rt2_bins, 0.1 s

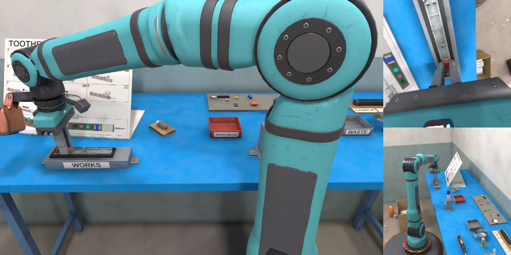R 307 510 51, 0 0 -100, -100 -2 0, 13. Camera -250 168 460, 85 1 -53, 1 -100 0

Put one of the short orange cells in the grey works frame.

0 128 128 127 128 128 128 255
